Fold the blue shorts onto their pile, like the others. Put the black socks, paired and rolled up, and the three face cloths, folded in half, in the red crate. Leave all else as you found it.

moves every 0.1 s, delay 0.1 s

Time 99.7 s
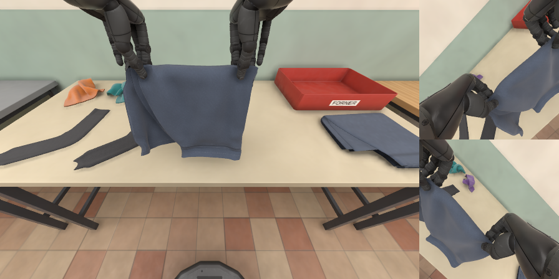C547 R515526324500600499481501598004t517533625i520552626m504551627r487547622l473549609e590508277 L465526324500600500478500402000t524462624i523444627m507454625r488453622l472451609e399522280 E500532

hold
hold
hold
hold
R500498499
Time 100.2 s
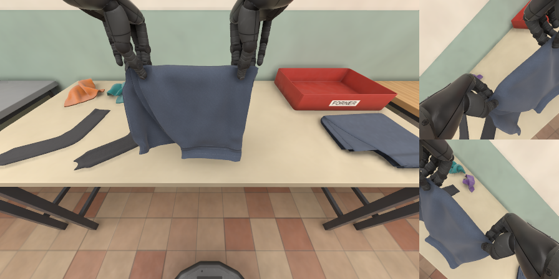C547 R515526324500600499481501598004t517533625i520552626m504551627r487547622l473549609e590508277 L465526324500600500478499402000t524462624i523444627m507454625r488453622l472451609e399522280 E500532

hold
hold
hold
hold
hold
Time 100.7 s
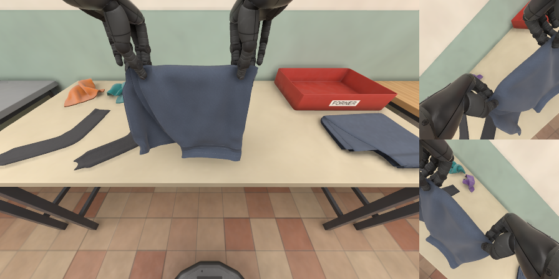C547 R515526324500600499481501598004t517533625i520552626m504551627r487547622l473549609e589508277 L465526324500600500478499402000t524462624i523444627m507454625r488453622l472451609e399522280 E500532

hold
hold
hold
hold
hold
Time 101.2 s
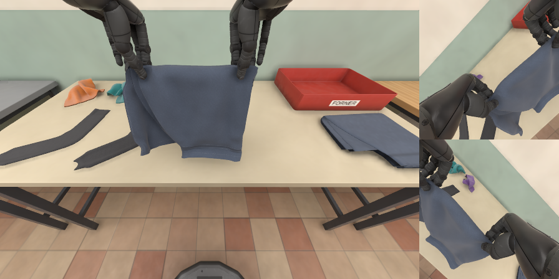C547 R515526324500600499481501598004t517533625i520552626m504551627r487547622l473549609e589508277 L465526324500600500478499402000t524462624i523444627m507454625r488453622l472451609e399522280 E500532

hold
hold
hold
hold
hold
hold
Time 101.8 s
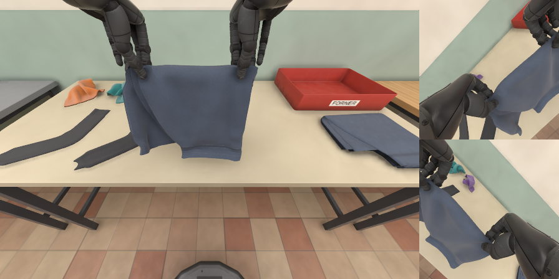C547 R515526324500600499481501598004t517533625i520552626m504551627r487547622l473549609e589508277 L465526324500600500478499402000t524462624i523444627m507454625r488453622l472451609e399522280 E500532

hold
E497500
E480500
E451500
E417500
E390500
E375500
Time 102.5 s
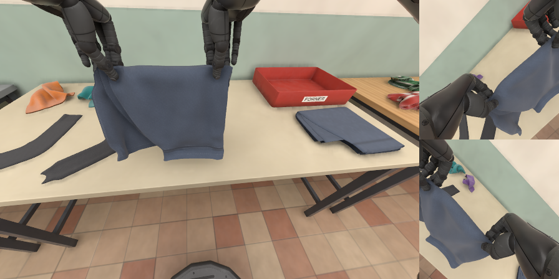C546 R493526325501600499459501591004t517533625i520552626m504551627r487547622l473549609e576508296 L444526314500600499501499400000t524462624i523444627m507454625r488453622l472451609e389522256 E487532

E375500
E392500
E423500
hold
hold
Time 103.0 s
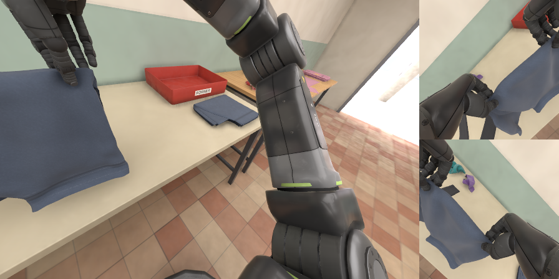C542 R441528306501600500416501555004t517533625i520552626m504551627r487547622l473549609e527510326 L406528271500600499554499416000t524462624i523444627m507454625r488453622l472451609e391524192 E454532

hold
hold
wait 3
E506500
E527501
E559503
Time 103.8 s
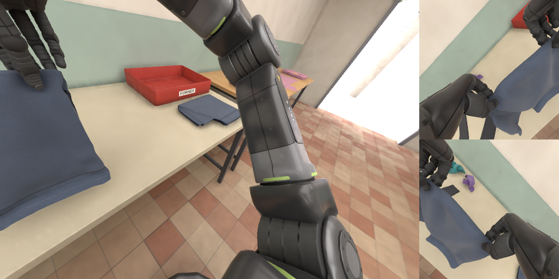C541 R441528306501600500416501554004t517533625i520552626m504551627r487547622l473549609e526510327 L406528270500600499555499416000t524462624i523444627m507454625r488453622l472451609e391524191 E453532

E592506
E617507
E628508
E622507
E600506
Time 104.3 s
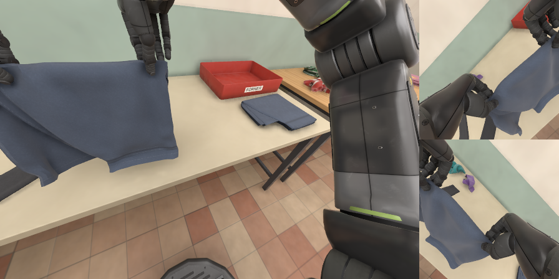C548 R494525326501600499460501591004t517533625i520552626m504551627r487547622l473549609e576508296 L445525315500600499500499400000t524462624i523444627m507454625r488453622l472451609e389521257 E487534

E565504
hold
hold
hold
hold
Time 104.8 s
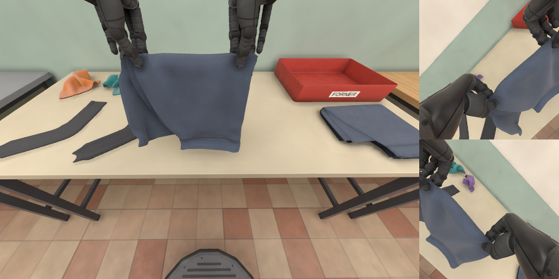C550 R515525325500600499480501598004t517533625i520552626m504551627r487547622l473549609e589507278 L465525325500600500479499402000t524462624i523444627m507454625r488453622l472451609e398521280 E500534

hold
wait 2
B500498500
B500493500
B499487501
R504499499 B498481501
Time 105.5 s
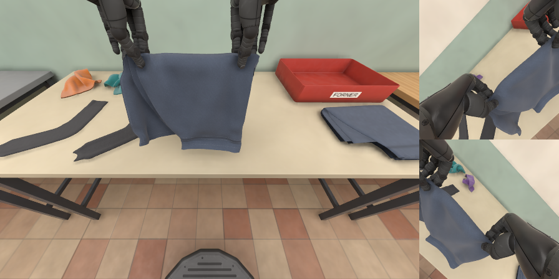C550 R515525325501600499481501598004t517533625i520552626m504551627r487547622l473549609e590507278 L465525325500600499478499402000t524462624i523444627m507454625r488453622l472451609e399521280 E500534

B498475501
B498469501
B497464502
B496459502
B496454502
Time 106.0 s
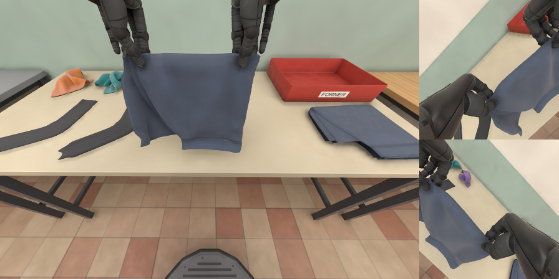C550 R516525325501600499481501598004t517533625i520552626m504551627r487547622l473549609e588507278 L465525325500600499478499402000t524462624i523444627m507454625r488453622l472451609e397521280 E500534

B496449502
B496444502
B496441502
B495438503
B495435503
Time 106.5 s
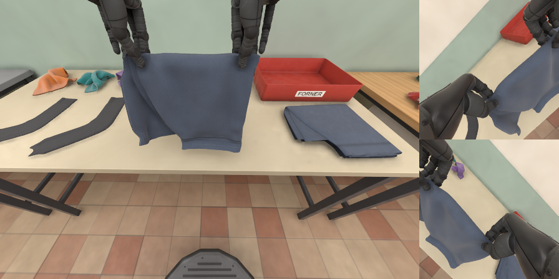C550 R516525325501600499481501598004t517533625i520552626m504551627r487547622l473549609e586507278 L465525325500600499478499402000t524462624i523444627m507454625r488453622l472451609e395521281 E500534

B495432503
B495431503
B494429503
B494428503
B494428503
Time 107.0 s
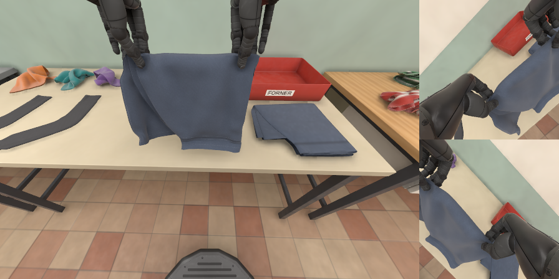C549 R515525325500600499481501598004t517533625i520552626m504551627r487547622l473549609e585507278 L465525325500600500478499402000t524462624i523444627m507454625r488453622l472451609e394521281 E500534

B495427503
B495428503
B494429503
B494430503
B495433503
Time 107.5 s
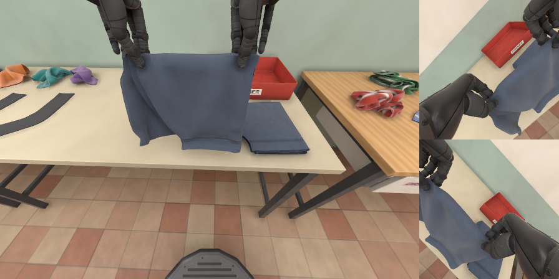C549 R515525325500600499481501598004t517533625i520552626m504551627r487547622l473549609e585507278 L465525325499600500478499402000t524462624i523444627m507454625r488453622l472451609e395521281 E500534

B495436503
B495438503
B496442503
B496446502
B496450502
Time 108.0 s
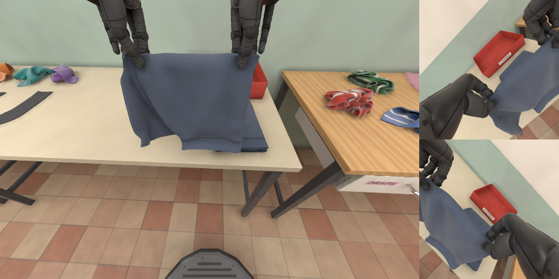C550 R515525325500600499480501598004t517533625i520552626m504551627r487547622l473549609e589507278 L465525325499600500478499402000t524462624i523444627m507454625r488453622l472451609e398521280 E500534

B496455502
B497460502
B497465501
B498470501
B498475501
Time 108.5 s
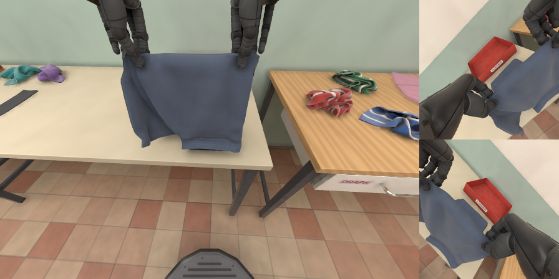C549 R515525325500600499480501598004t517533625i520552626m504551627r487547622l473549609e588507278 L465525325499600500478499402000t524462624i523444627m507454625r488453622l472451609e397521280 E500534

B499482501
B499488501
B499494500
hold
hold
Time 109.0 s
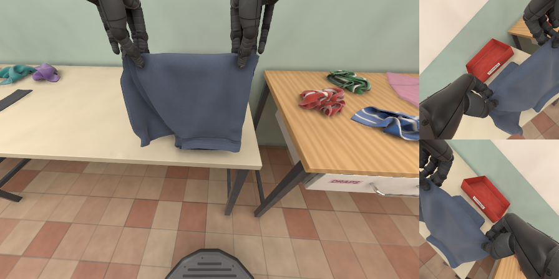C549 R515525325500600499480501598004t517533625i520552626m504551627r487547622l473549609e589507278 L465525325500600500478499402000t524462624i523444627m507454625r488453622l472451609e398521280 E500534

hold
hold
hold
hold
hold
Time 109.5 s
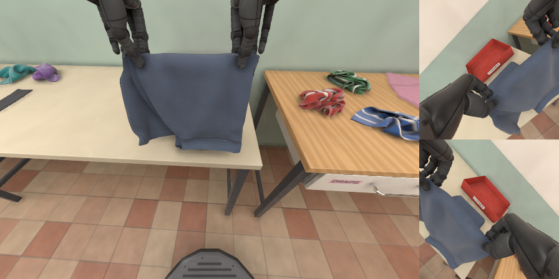C550 R515525325500600499481501598004t517533625i520552626m504551627r487547622l473549609e589507278 L465525325500600500478499402000t524462624i523444627m507454625r488453622l472451609e398521280 E500534

hold
hold
hold
hold
hold
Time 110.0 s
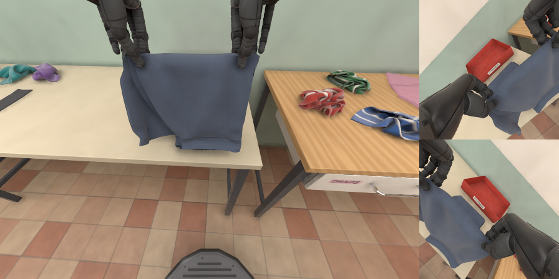C550 R515525325500600499481501598004t517533625i520552626m504551627r487547622l473549609e589507278 L465525325500600500478499402000t524462624i523444627m507454625r488453622l472451609e399521280 E500534

hold
hold
hold
hold
hold
hold
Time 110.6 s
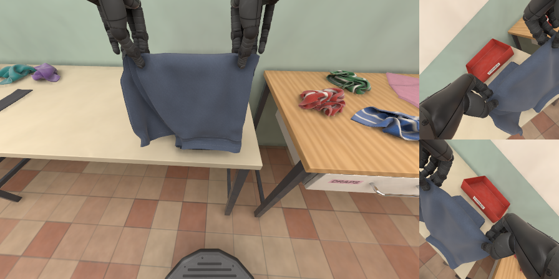C550 R515525325500600499481501598004t517533625i520552626m504551627r487547622l473549609e589507278 L465525325500600500478499402000t524462624i523444627m507454625r488453622l472451609e399521280 E500534

hold
hold
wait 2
R497501495 L496501495
R493504492 L492504492e490500492
R489506490 L490505490e484500487
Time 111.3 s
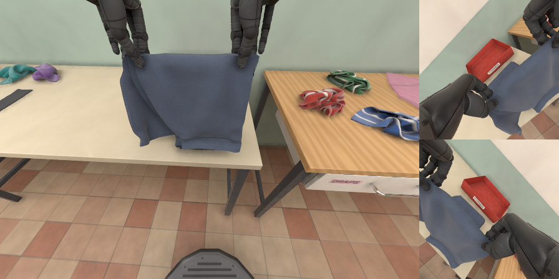C550 R514526324500600499481501598004t517533625i520552626m504551627r487547622l473549609e589507278 L464526324500600500478499402000t524462624i523444627m507454625r488453622l472451609e396521279 E500534

R489506489 L490506490e486500488
R490507489 L490507490
R492509490 L491509490
R493511492501499501500 L493510491
R495512493 L495512493
